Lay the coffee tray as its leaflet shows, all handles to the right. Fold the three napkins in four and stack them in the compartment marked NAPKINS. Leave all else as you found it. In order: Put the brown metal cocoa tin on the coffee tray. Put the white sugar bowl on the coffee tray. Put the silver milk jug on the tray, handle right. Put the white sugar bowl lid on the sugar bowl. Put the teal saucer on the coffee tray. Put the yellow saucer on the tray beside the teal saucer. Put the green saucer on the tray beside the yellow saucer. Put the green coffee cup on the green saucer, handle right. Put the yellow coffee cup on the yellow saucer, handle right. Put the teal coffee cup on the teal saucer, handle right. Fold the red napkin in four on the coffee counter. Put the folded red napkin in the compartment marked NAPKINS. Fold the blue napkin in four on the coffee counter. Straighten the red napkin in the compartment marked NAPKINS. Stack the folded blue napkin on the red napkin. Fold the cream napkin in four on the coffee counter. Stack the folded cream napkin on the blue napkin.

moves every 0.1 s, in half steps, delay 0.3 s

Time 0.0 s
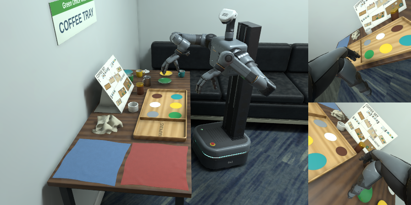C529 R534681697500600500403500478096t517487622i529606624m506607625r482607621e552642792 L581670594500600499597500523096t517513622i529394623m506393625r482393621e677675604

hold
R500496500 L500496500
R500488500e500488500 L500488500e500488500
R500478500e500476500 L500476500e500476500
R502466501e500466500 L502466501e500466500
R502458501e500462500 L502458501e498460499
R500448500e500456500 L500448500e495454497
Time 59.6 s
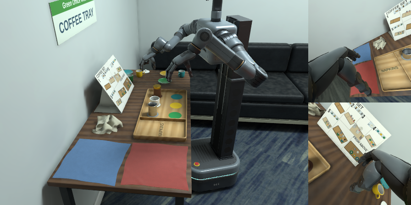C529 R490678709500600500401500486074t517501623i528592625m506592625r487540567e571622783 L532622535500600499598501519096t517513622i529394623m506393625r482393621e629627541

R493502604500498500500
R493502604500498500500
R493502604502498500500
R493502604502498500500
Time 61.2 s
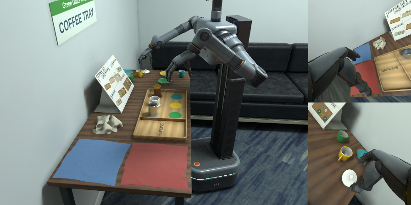C529 R484695781500600500402500479074t517501623i528592625m506592625r487540567e589610787 L532622535500600499598500519096t517513622i529394623m506393625r482393621e629627541

hold
R500504500t500502500i500498500m500499500
R500510500t500508500i499493500m500493500
R500512500t500513500i499488500m500488500
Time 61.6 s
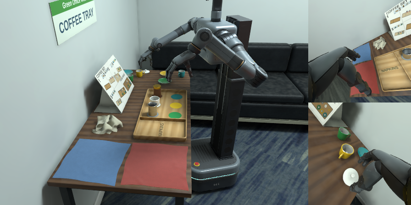C529 R483698781500600500402500479074t517501623i528592625m506592625r487540567e588612787 L532622535500600499598500519096t517513622i529394623m506393625r482393621e629627541

R500512500t500512500i499488500m500488500
R500514498500498500500t500511500i499488500m500488500
R500514498t500510500i499490500m500489500
R500512498t500509500i500495500m500494500
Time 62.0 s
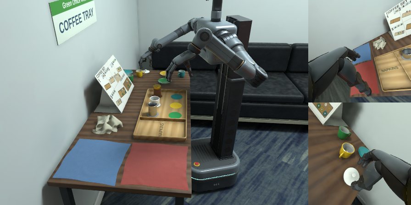C529 R483700781500600500402500479056t517510624i527582625m506583625r487540567e587613787 L532622535500600499598500519096t517513622i529394623m506393625r482393621e629627541

R500514500t500502500i500496500m500496500
R500514500t500502500i500498500
R500512500t500502499i500497499m500497499
R500512498t500501500i500499500m500499500
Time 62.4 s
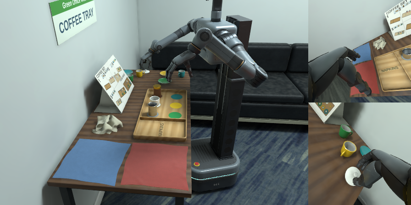C529 R483703781500600500402500478033t517522624i526572625m506572625r487540567e587615786 L532622535500600499598501519096t517513622i529394623m506393625r482393621e629627541

R500512498t500501500
Ri500501500m500501500
hold
hold
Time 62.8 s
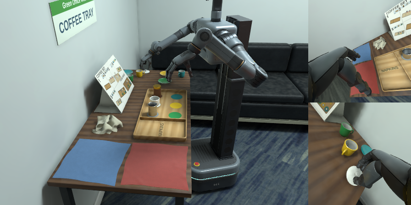C529 R483706781500600500402500478030t517523623i526569624m506569625r487540567e586618786 L532622535500600499598501519096t517513622i529394623m506393625r482393621e629627541

hold
R500502500
R500504500
R500506500
hold
R500504500
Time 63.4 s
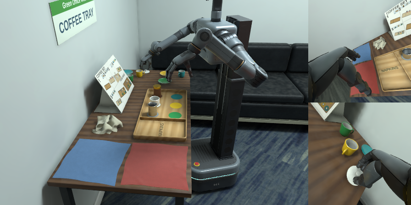C529 R483707781500600500402500478030t517523623i526570624m506570624r487540567e586619786 L532622535500600499598501519096t517513622i529394623m506393625r482393621e629627541

hold
R500504500
hold
R500504500
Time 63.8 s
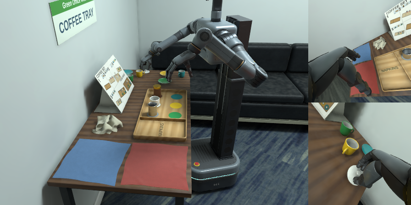C529 R483708781500600500402500478030t517523623i526570624m506570624r487540567e586619786 L532622535500600499598501519096t517513622i529394623m506393625r482393621e629627541

R500504500
R500504500
R500504500
R500504500
